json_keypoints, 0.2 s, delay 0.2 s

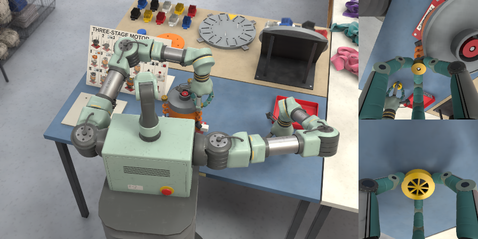R 383 -495 815, 0 0 -100, 18 -98 0, 53, tips 0 -35 146, 29 18 145, -29 18 145. L 375 -142 1037, 0 0 -100, 58 81 0, 21, tips 0 19 146, 15 -10 145, -16 -9 146. Base. Camera -789 -188 2211, 67 8 -74, 11 -99 0
{"right": {"points": [382.1, -495.0, 934.7, 376.0, -459.0, 814.8, 389.0, -530.4, 814.7], "thumb": [0.0, -34.5, 145.5], "index": [28.7, 17.9, 145.4], "middle": [-29.4, 17.9, 145.4]}, "left": {"points": [374.7, -142.4, 1157.3, 386.9, -125.6, 1037.3, 363.1, -158.8, 1037.2], "thumb": [0.0, 19.0, 146.3], "index": [14.7, -9.6, 145.2], "middle": [-16.2, -9.2, 146.2]}, "base": [0.0, 0.0, 0.000]}

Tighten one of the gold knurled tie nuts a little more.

{"right": {"points": [381.7, -495.1, 934.9, 377.0, -466.4, 815.0, 387.3, -523.2, 814.9], "thumb": [1.0, -18.1, 140.0], "index": [3.8, 4.7, 134.4], "middle": [-5.7, 7.6, 136.3]}, "left": {"points": [373.7, -143.3, 1159.1, 388.2, -141.6, 1039.1, 360.4, -143.8, 1039.0], "thumb": [0.0, -0.3, 135.5], "index": [-3.8, 4.9, 132.8], "middle": [7.7, 3.0, 131.0]}, "base": [0.1, 0.0, 0.000]}
